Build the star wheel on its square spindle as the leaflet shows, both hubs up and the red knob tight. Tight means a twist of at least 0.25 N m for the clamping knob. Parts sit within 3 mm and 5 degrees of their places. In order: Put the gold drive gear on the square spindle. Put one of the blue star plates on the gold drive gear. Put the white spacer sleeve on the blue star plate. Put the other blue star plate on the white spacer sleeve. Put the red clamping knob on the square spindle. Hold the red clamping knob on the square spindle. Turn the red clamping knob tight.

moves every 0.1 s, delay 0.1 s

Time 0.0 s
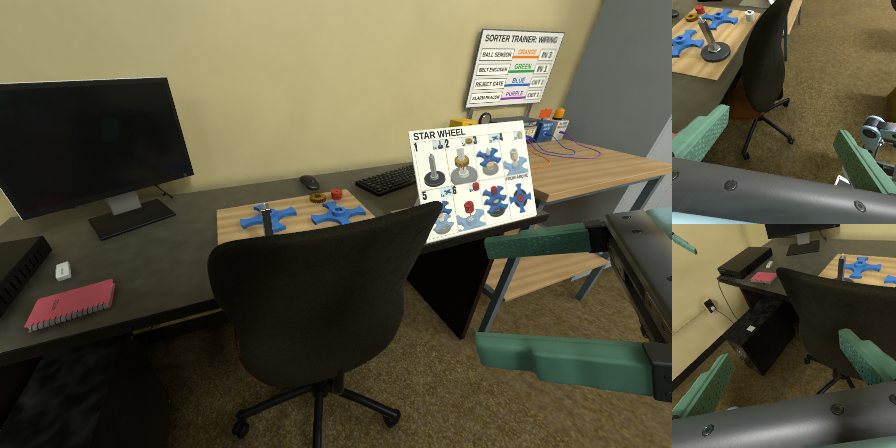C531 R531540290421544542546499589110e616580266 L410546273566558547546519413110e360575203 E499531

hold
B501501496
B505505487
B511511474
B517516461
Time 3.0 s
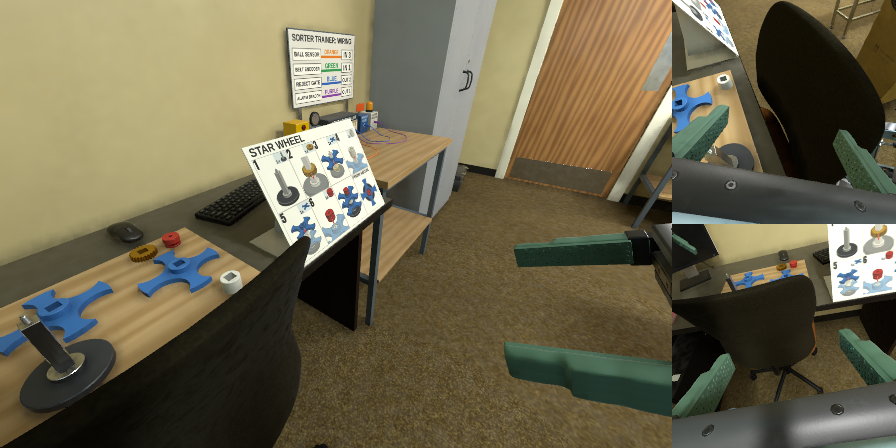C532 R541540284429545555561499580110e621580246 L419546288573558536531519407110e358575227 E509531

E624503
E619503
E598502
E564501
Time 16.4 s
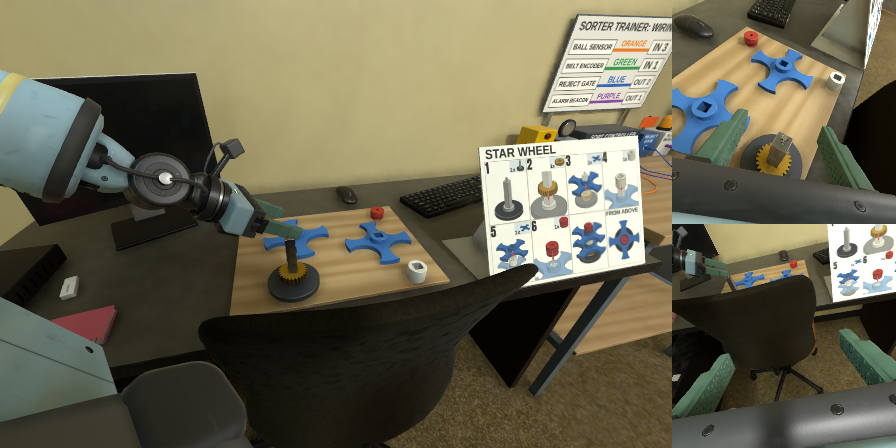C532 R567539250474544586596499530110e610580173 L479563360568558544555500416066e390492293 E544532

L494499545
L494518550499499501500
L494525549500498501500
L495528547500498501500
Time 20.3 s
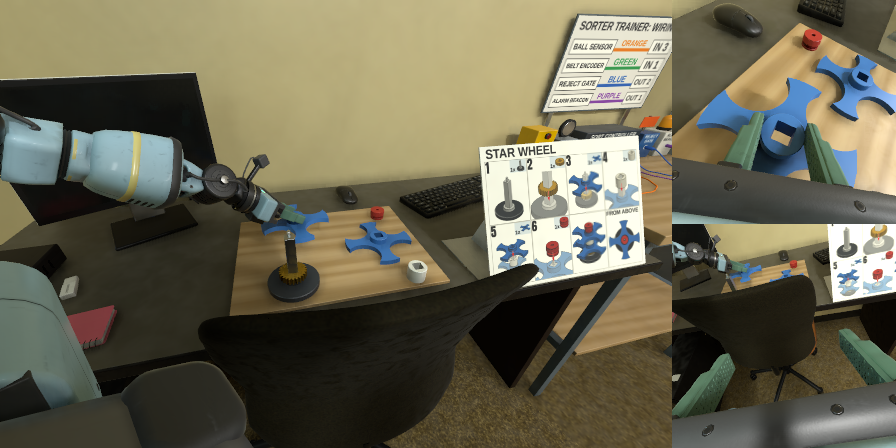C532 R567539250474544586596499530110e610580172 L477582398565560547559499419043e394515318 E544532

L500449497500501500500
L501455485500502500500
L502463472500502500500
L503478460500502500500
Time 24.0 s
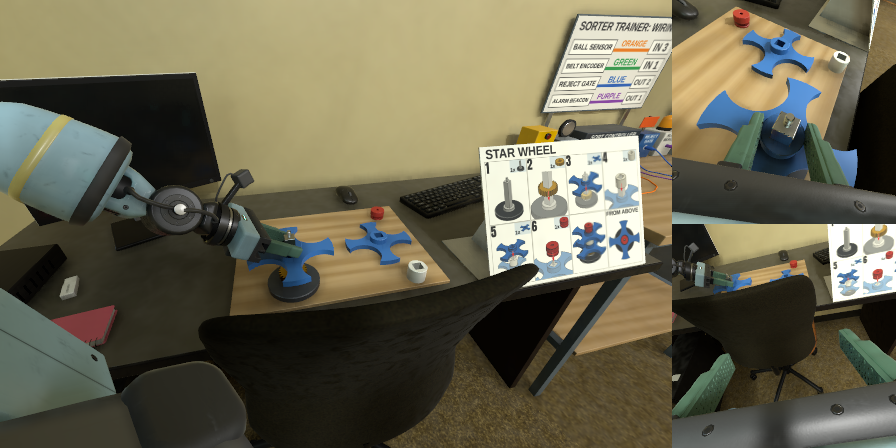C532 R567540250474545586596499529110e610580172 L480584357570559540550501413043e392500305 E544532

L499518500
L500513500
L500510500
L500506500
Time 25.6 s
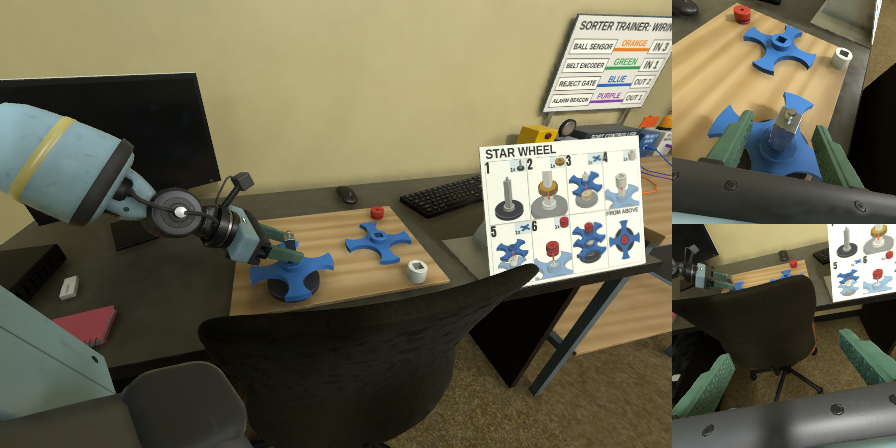C532 R567539250474544586596499530110e610580172 L480577356569560541550501413062e392496300 E544532

L517456501
L530463502
L542474502500501500500
L548484503
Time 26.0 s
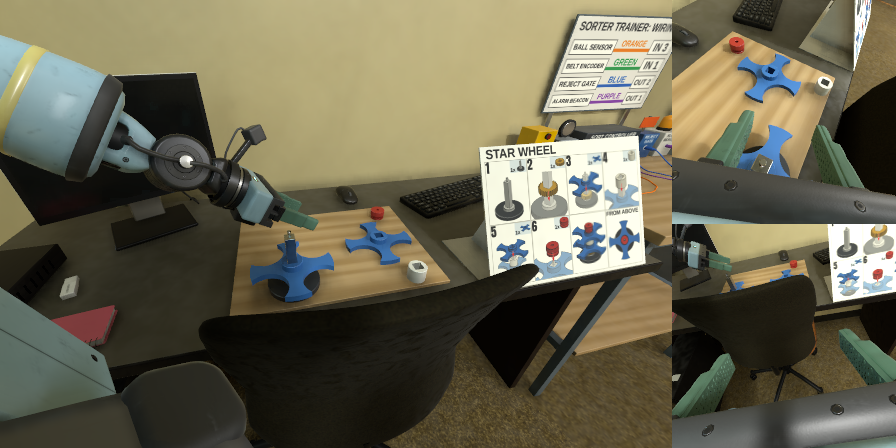C532 R567540250474545586596499529110e610580172 L492561357569560540549501413062e402486297 E544532

L550491504500501499500
L551494504
L544495503500501500500
L529497502e524498508
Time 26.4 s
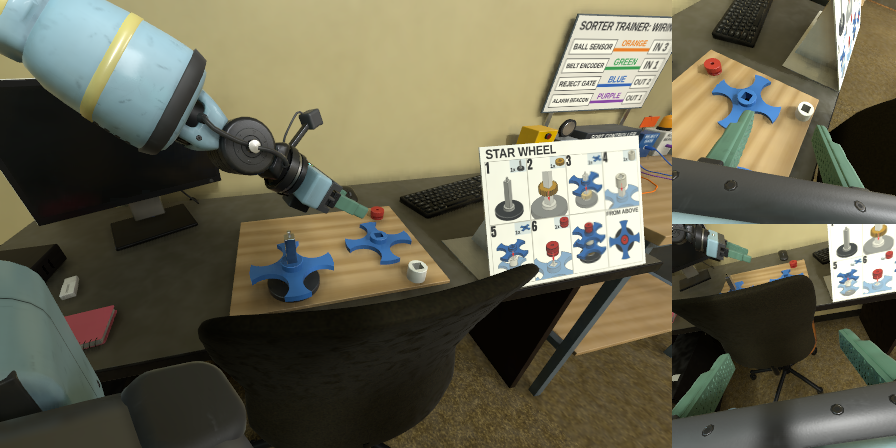C532 R567540250474545586596499529110e610580172 L514558358570560539548501412062e422479303 E544532

L517497502e510502508
L513498502501500499500e506503507
L514499502501500500500e507503507
L515500502e508504507
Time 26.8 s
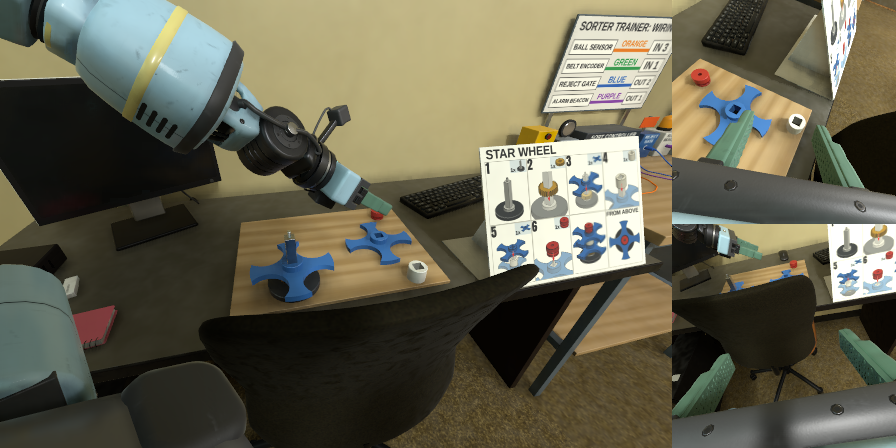C532 R567539250474545586596499529110e610580172 L521557358570560539548501412062e427480306 E544532

L515499502e508504508
L520499502e511505510
L526500501500501500500e515507513
L530502501500501501500e518510515
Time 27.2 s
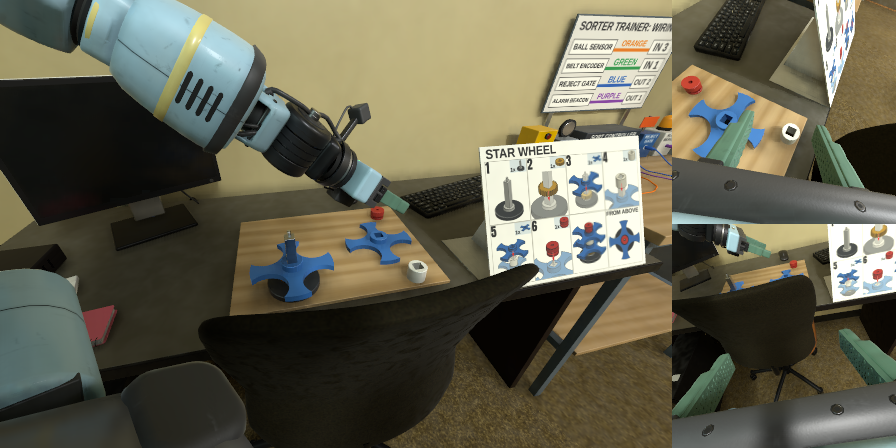C532 R567539250474545586596499529110e610580172 L530557359571559538547501412062e432482310 E544532

L533509502e516519524
L535522502500501500500e514535537
L529535502500502500500e507549544
L517545502e501554541
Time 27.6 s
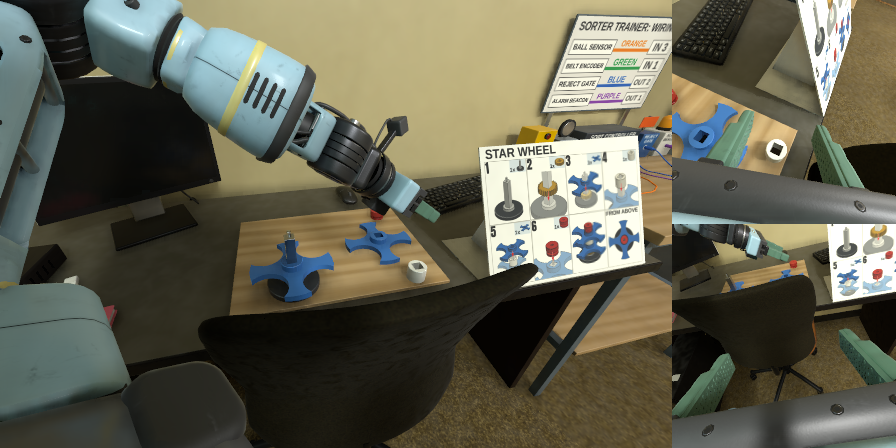C532 R567539250474545586596499529110e610580172 L544566360571560537545501411062e439495324 E544532

L506547501500501499500e499550532
L502544500e498542523
L500535500e499534516
L500524500e498523510
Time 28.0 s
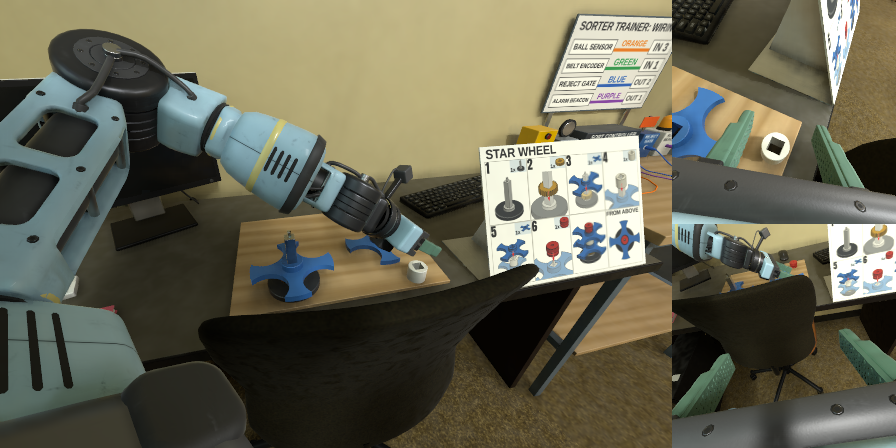C532 R567539250474545586596499529110e610580172 L546584360571560536545501411062e439513335 E544532

L500512500500501500500
L500505499
hold
hold
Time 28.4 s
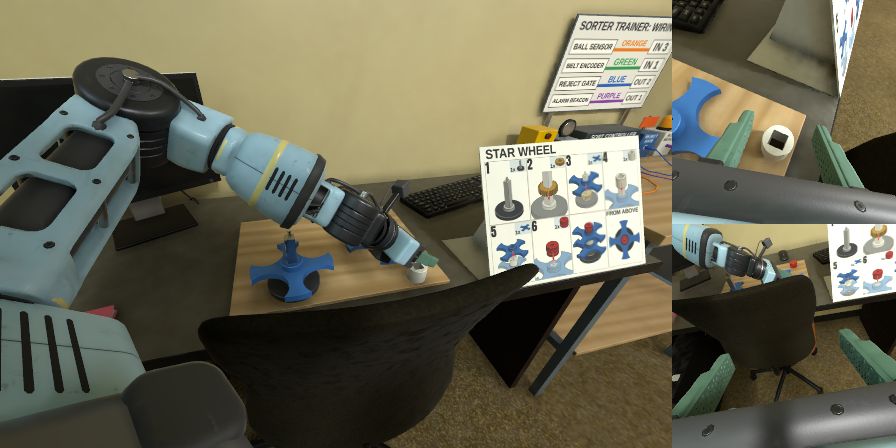C532 R567539250474545586596499530110e610580172 L546588360572560536544501410062e439516336 E544532

hold
L501504501
L502509502
L504515502
L504519502
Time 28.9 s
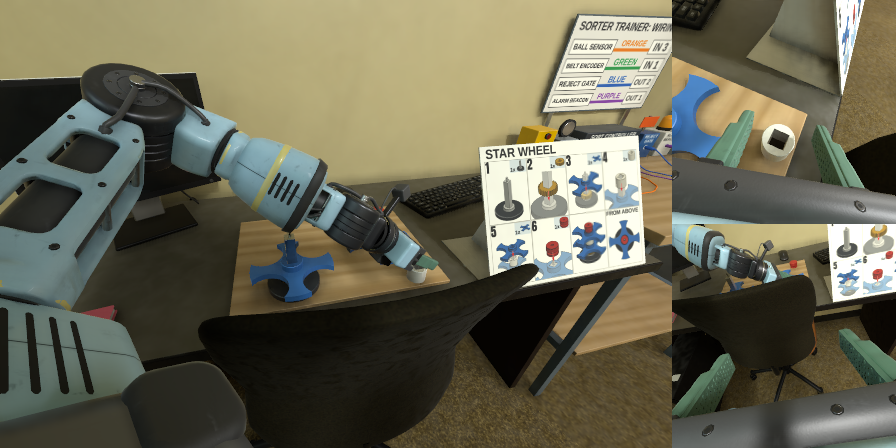C532 R567539250474545586596499530110e610580172 L547591361572560536544501410062e440519337 E544532

L503521502499500500500
L502519501
L501515500
L500510500500500499460
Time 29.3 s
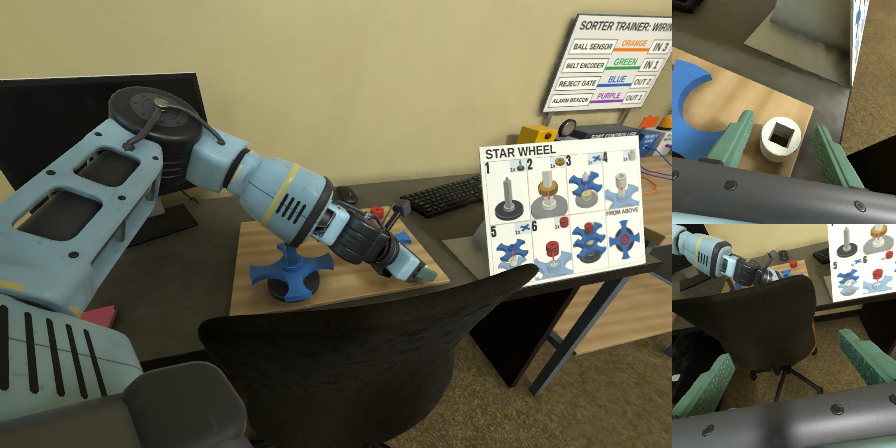C532 R567539250474545586596499530110e610580172 L548599361571561535544500410062e442525339 E544532

L500506500500500499460
L500503500500500500460
L500501500500500500460
L500500500500500500490
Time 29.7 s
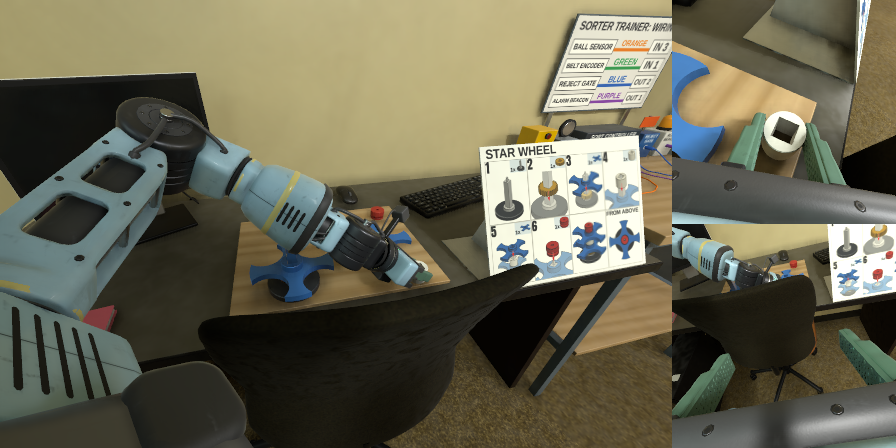C532 R567539250474545586596499530110e610580172 L548601361572560535544499410038e442527339 E544532

L500500500500500500490
L500500500500500500490
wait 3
L500494500
L498486499
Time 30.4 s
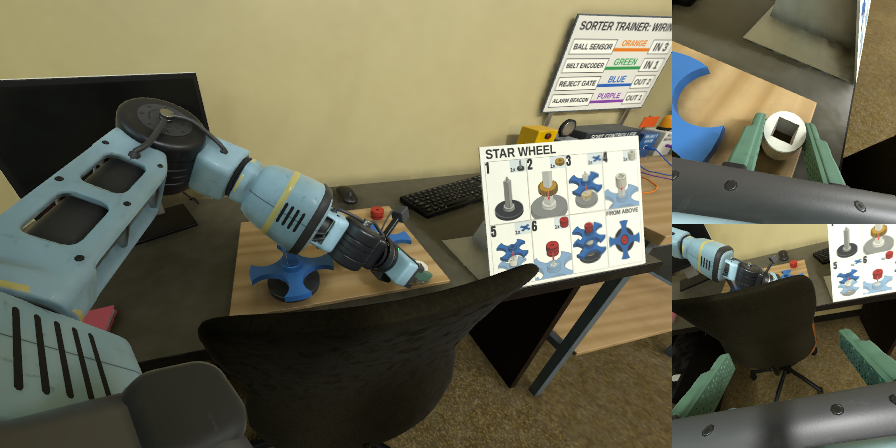C532 R567540250474545586596499530110e610580172 L548600361572560535545499410038e442526339 E544532

L491474498e488480494
L482466498500499501500e478475491
L470464496e467472487
L461466495500499500500
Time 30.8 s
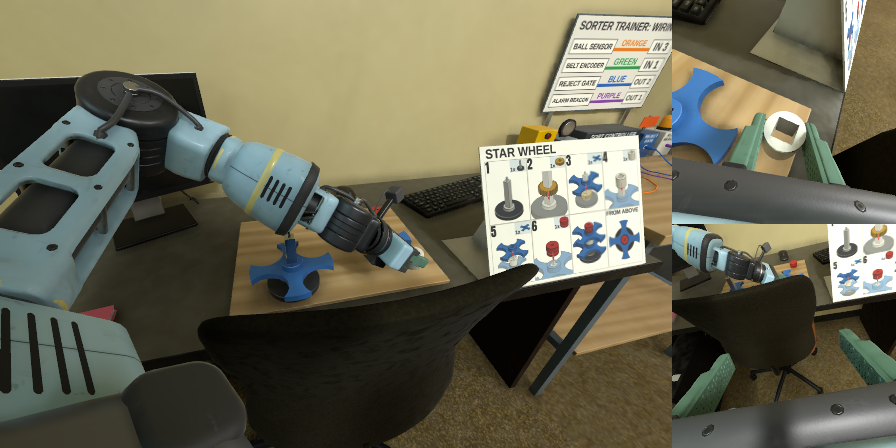C532 R567539250474544586596499530110e610580172 L540587360571560536545500411038e433516335 E544532

L456468494
L455469494499499500500
L456469495499498501500e451490476
L458470495e448506478
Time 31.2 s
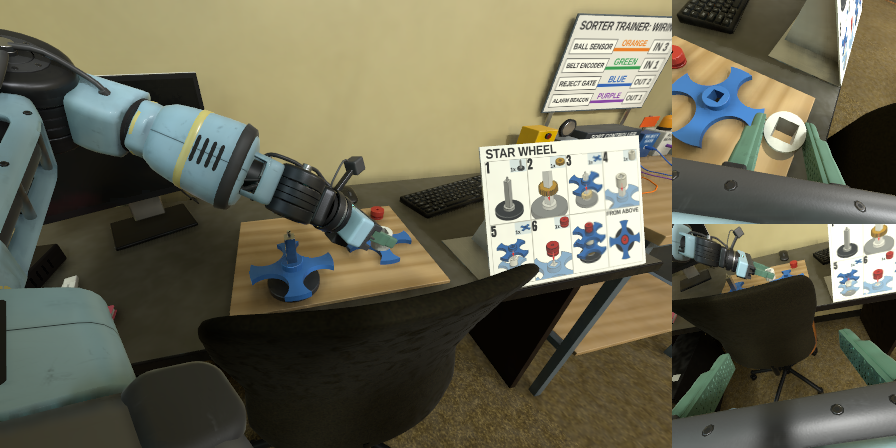C532 R567539250474544586596499530110e610580172 L521572358571560537547499412038e411509326 E544532

L462476495e451515480
L467481495e460516481
L470485495499499500500e468506479
L469490495e471498475
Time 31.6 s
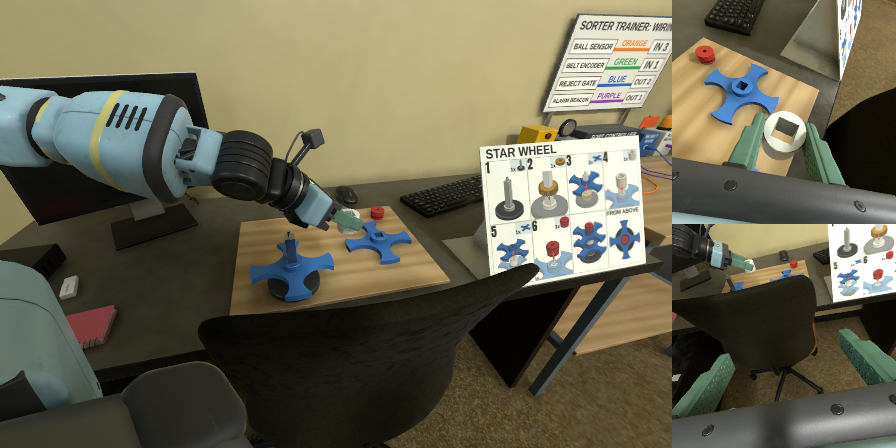C532 R567539250474544586596499530110e610580172 L506563355571560538547499412038e393515317 E544532

L467495496
L468499496
L475501497
L483502498
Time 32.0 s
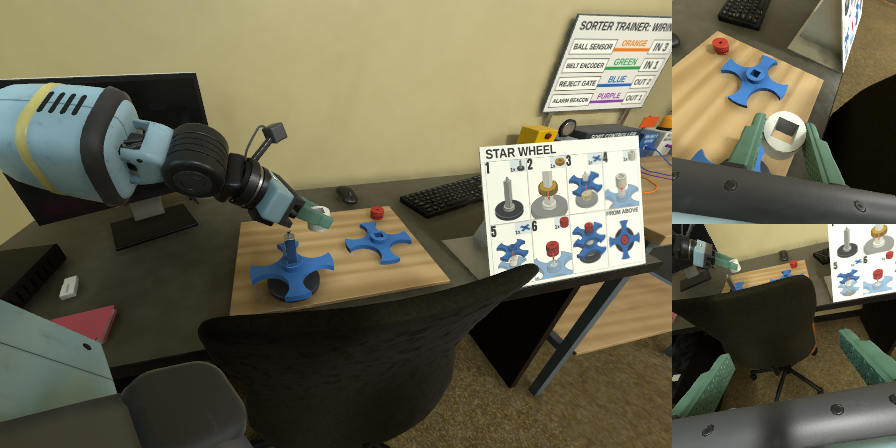C532 R567539250474544586596499530110e610580172 L494562354571559538548499412038e385511305 E544532

L491502500
hold
hold
hold
hold
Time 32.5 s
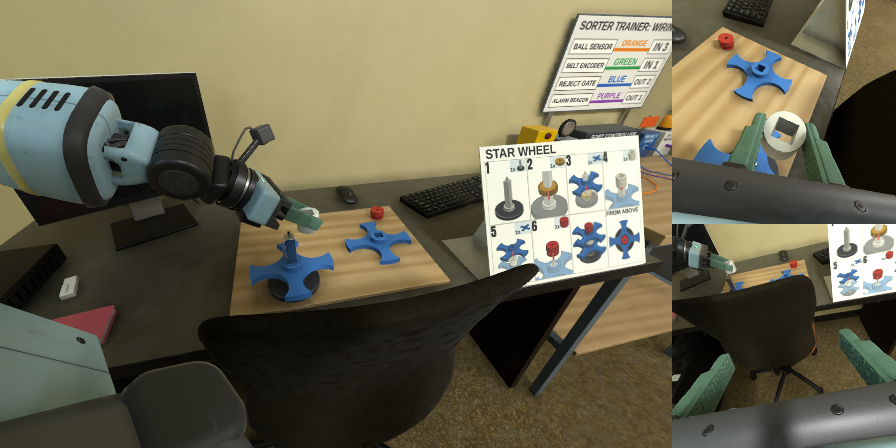C532 R567539250474545586596499530110e610580172 L491562354571560538548499412038e384510303 E544532

L499500500
L496501501500499499500
L491502503501499497500
L484503505502500496500
L479504507503499495500
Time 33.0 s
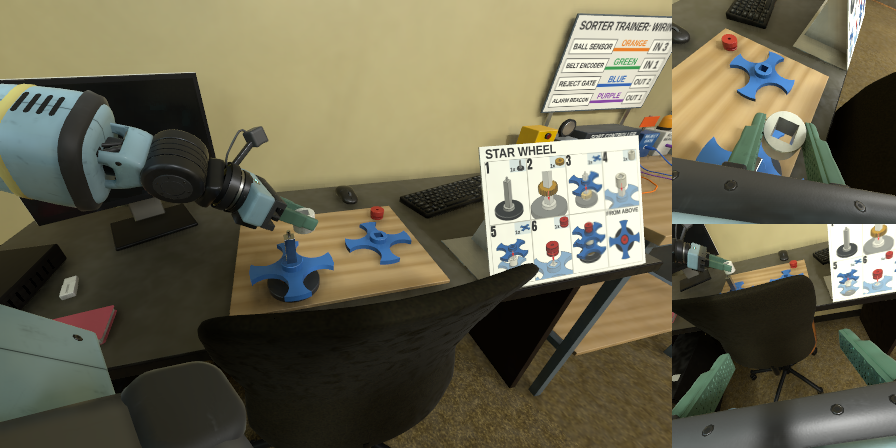C532 R567539250474545586596499530110e610580172 L487563355572557539549499413038e381509300 E544532

L482506507503499495500e491502488
L489508504
L495510502501500499500
L498511501
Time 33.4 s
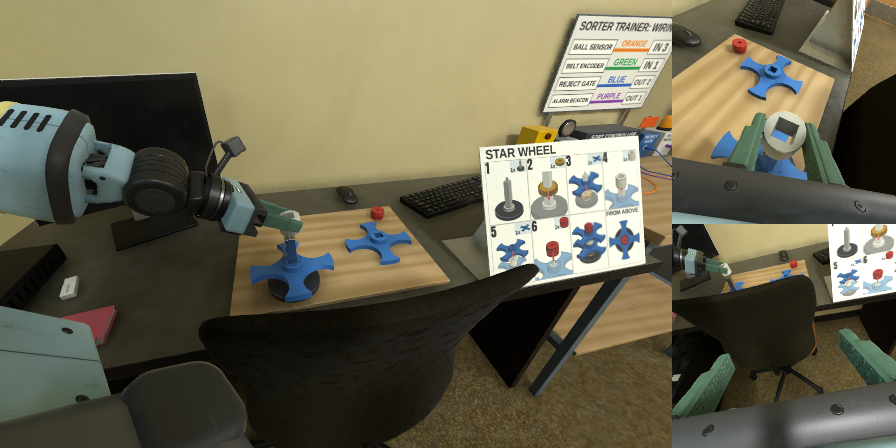C532 R567540250474544586596499530110e610580172 L482567357575552542549499413038e379510297 E544532

L499512500
L500511500
L501510500
L502512500
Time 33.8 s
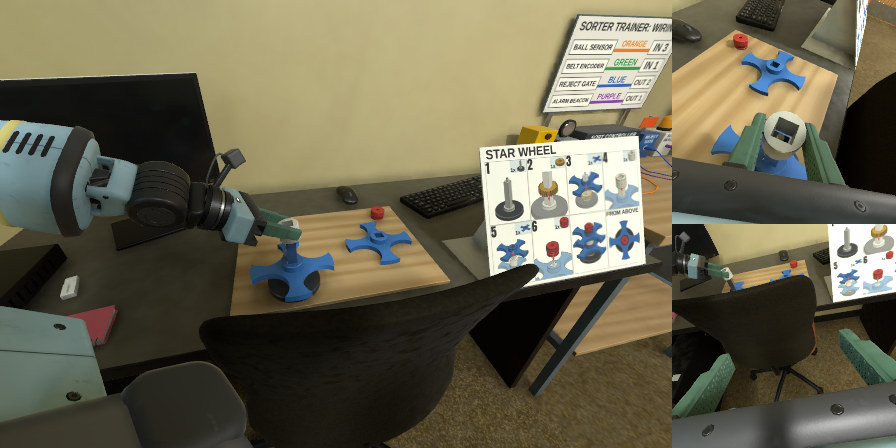C532 R567540250474544586596499530110e610580173 L481570357575551542549500413038e377515298 E544532

L502512500
hold
hold
hold
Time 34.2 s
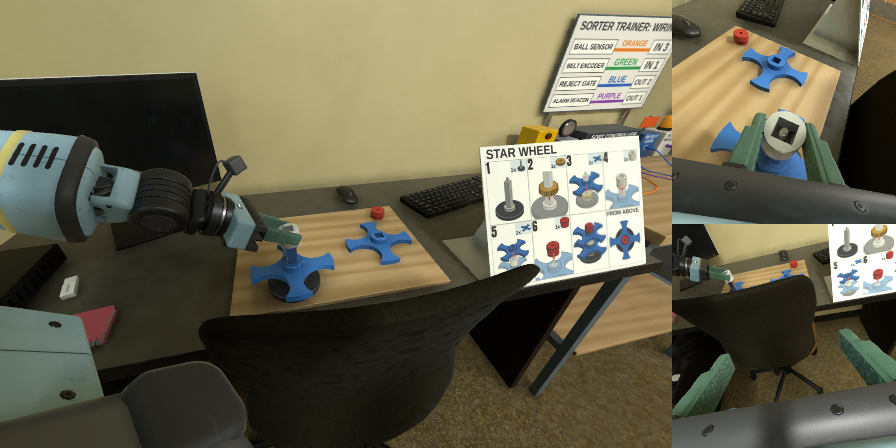C532 R567540250474545586596499530110e610580172 L481573357574552542549500413038e377517299 E544532

L502505500
L502510500
L502519500
L502526499
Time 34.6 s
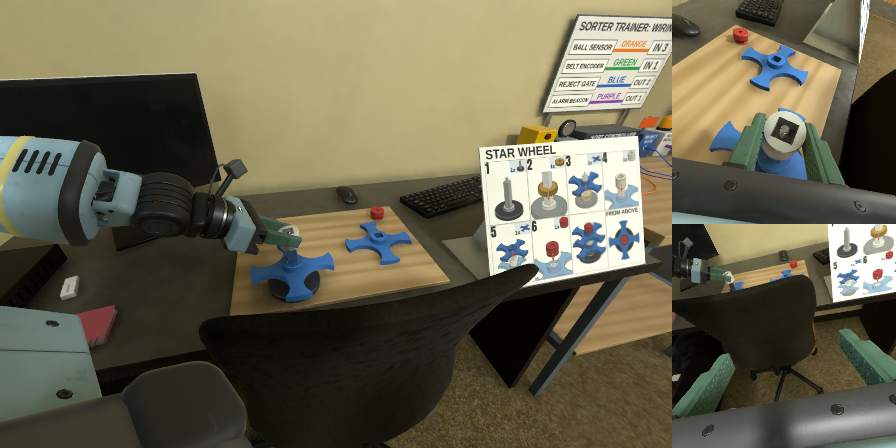C532 R567540250474544586596499530110e610580173 L481575358575551542549501413038e376520300 E544532

L501529499
L501521499
L501512499
L501509499
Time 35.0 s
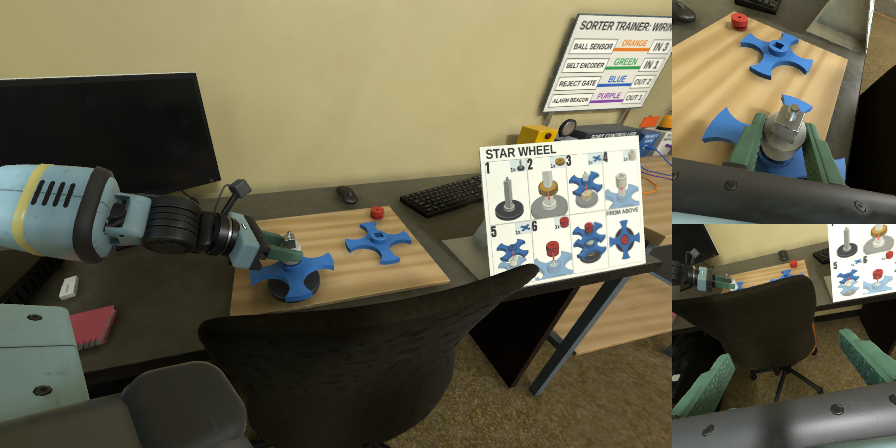C532 R567540250474544586596499530110e610580172 L481583357574552542549500413038e375527303 E544532

L501507499
hold
hold
L501506499499499499524
hold
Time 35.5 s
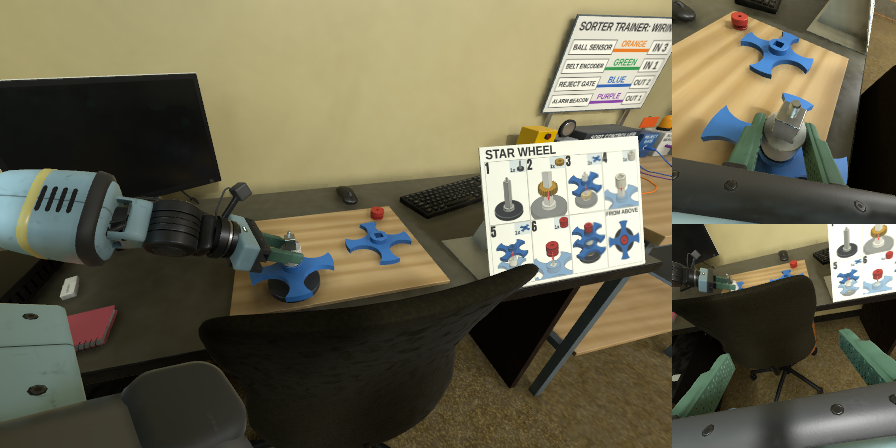C532 R567540250474544586596499530110e610580172 L481584357574552542549500413039e375528303 E544532

L501501500500500499500
hold
hold
L500499501e502494501
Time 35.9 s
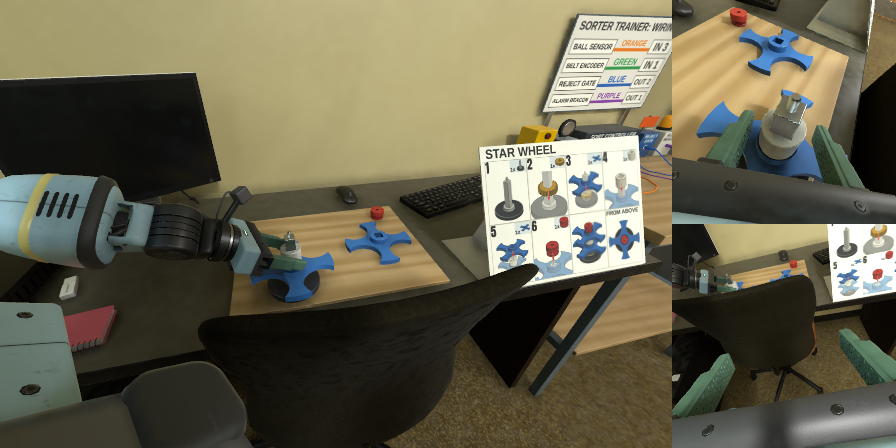C532 R567540250474544586596499530110e610580172 L481585357575552542549499413062e375529303 E544532

Le503489501
L499500501e506487502
Le506488502
Le505489502
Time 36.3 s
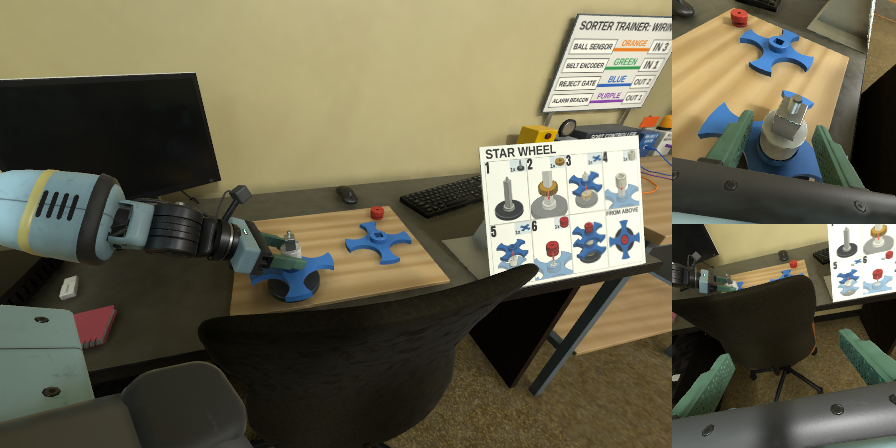C532 R567539250474545586596499529110e610580172 L481585357575552542549499413062e377524304 E544532

Le504491501
L500499500501499500500e504491501
Le504491501
L500500500500500499500e504492501
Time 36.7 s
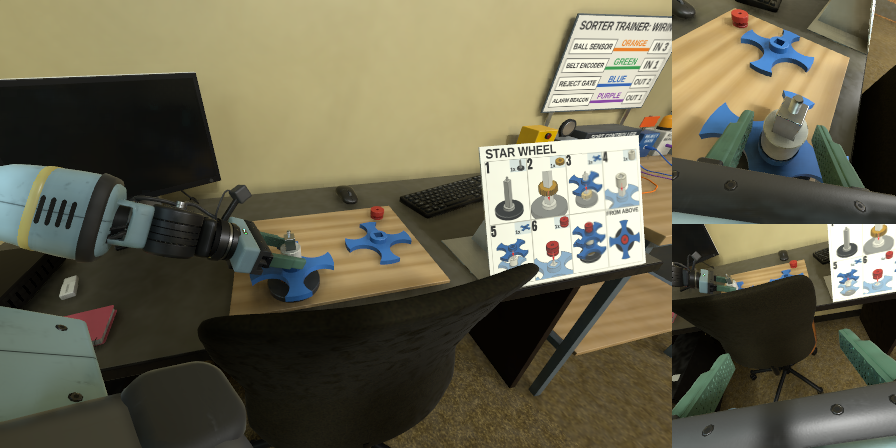C532 R567539250474545586596499529110e610580172 L481585357574552542550500413062e379520304 E544532

L500500501e504493501
Le504493501
hold
Le503493501
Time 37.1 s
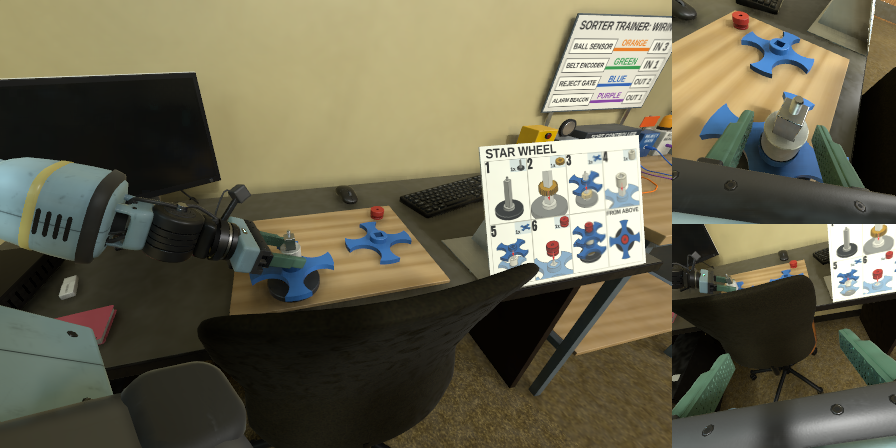C532 R567539250474545586596499529110e610579172 L481585357575552542550499413062e380517304 E544532

L500499500
L500494500e504490499
L500488499e503487495
L500477499500501500500e504479489
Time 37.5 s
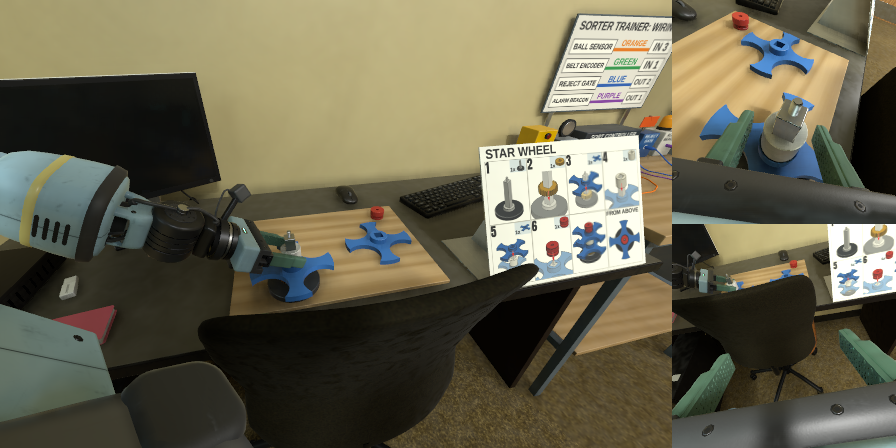C532 R567540250474545586596499530110e610580172 L481584357574552542550499413062e382513304 E544532

L500465501
L506459507500503501500
L516459514500506501500
L528472522500508501500
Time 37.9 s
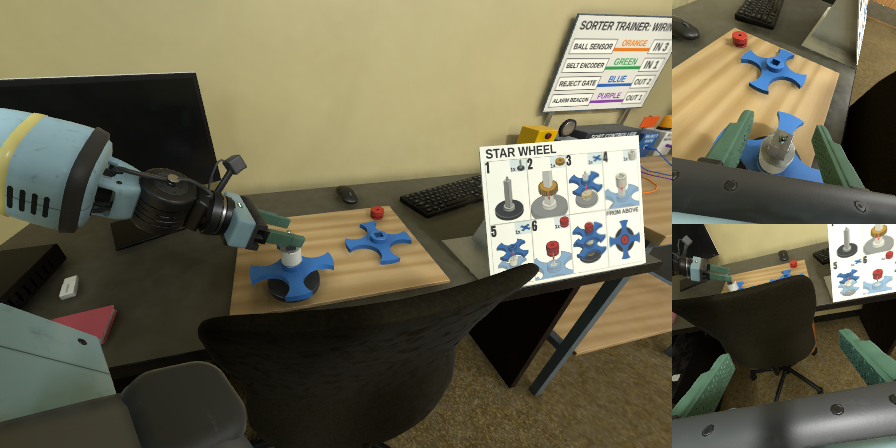C532 R567539250474544586596499529110e610580173 L483568359575553539546500411062e387500300 E544532

L537488528500510502500
L541500531500510502500
L542504532500510502500
L541505532500510501500
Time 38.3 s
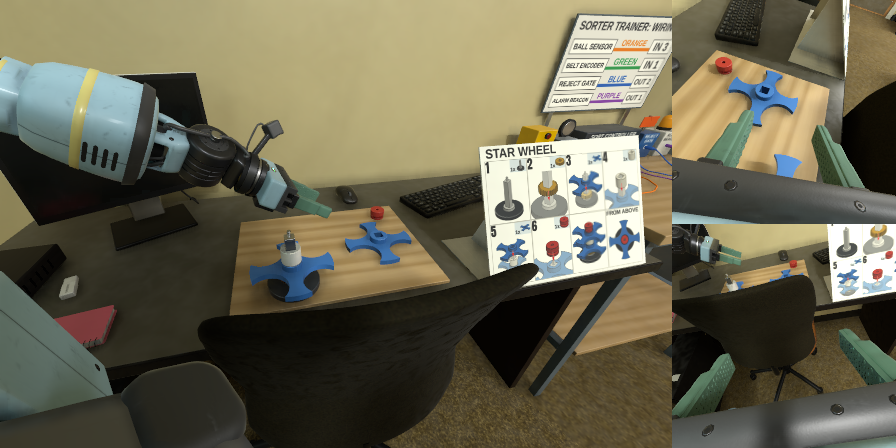C532 R567539250474545586596499529110e610579172 L499564370579555528533500406062e402501315 E544532

L541506532500510501500e541515535
L540509532500510502500e545516532
L540511531500510502500e547520530
L535521527500511502500
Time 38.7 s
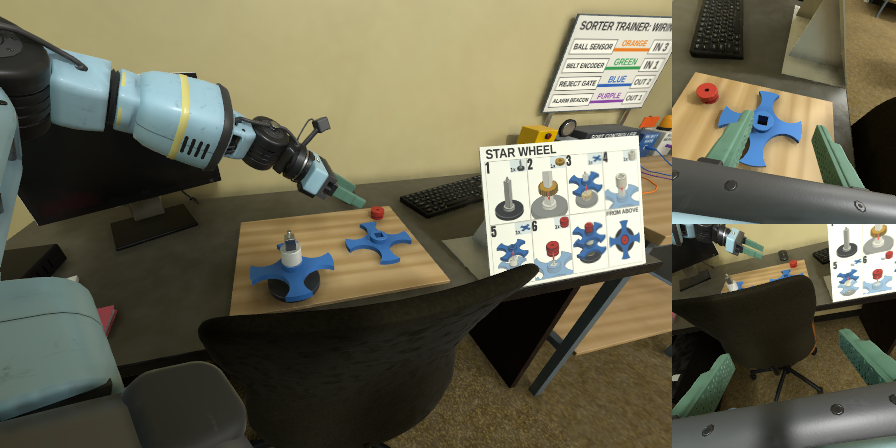C532 R567539250474545586596499529110e610580172 L517567384581557515518500402062e421508329 E544532

L528533521500512502500
L517540514500511502500
L508539506501509501500
L501530502501506501500
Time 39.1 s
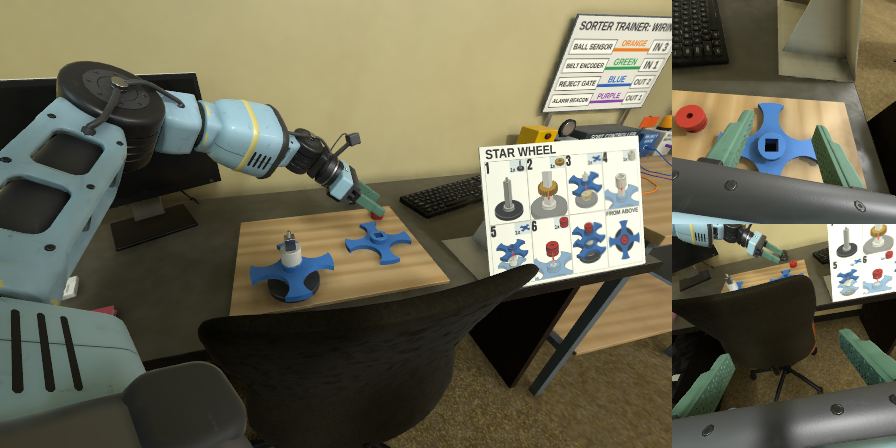C532 R567540250474545586596499529110e610580172 L528581391580560500501499400062e435522337 E544532

L499519500
L500509500500501500500
hold
hold
